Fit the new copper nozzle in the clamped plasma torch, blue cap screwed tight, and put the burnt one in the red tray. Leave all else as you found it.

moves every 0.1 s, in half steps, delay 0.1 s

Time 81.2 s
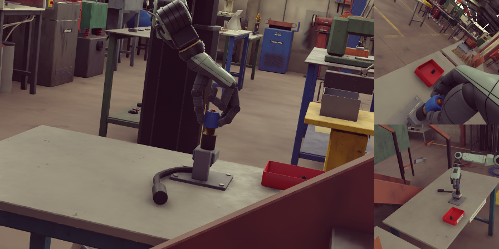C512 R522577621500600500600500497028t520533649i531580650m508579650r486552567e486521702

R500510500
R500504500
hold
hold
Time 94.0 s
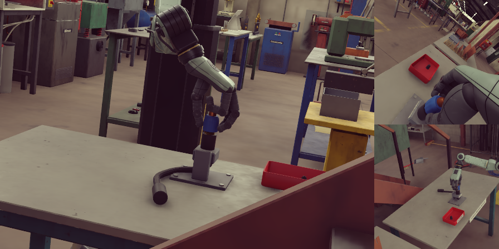C512 R522579621500600500599500484034t520529649i531582650m508582650r487549580e487532706

R500498500500486500500t500516496i499493498m499494497r500500498
R500500500500504500500t502529491i498487496m499488495r500500496
R500498500500520500500t503536487i498484495m499485493
R500498500500532500500t503534488i498484495r500500496
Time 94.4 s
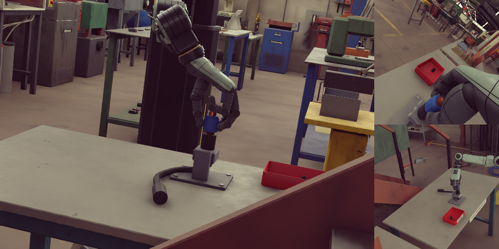C512 R522579621500600500600500494030t520531648i531580650m508580649r487549578e487525704

R502498500500536500500t503534488i498482495m500484494r500500497
R502496500500536500500t502533488i498483495r500500497
R502498500500544500500t502532489i498484495m500486495r500501497
R500498500498556500500t502529491i498486496m499487495r500501497
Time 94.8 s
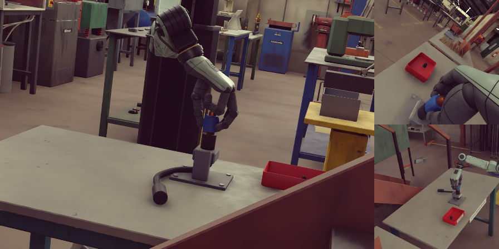C512 R522579621500600500595500469028t520532648i531580650m508579649r487549573e487540709

R502498500498564500500t502526492i498487497m499489496r500501497
R502498500500570500500t501523493i498489497m499490496r500501497
R502498500500576500500t501521494i498490497m500491497
R502498500500580500500t501519495i498491497m500492497r500501498
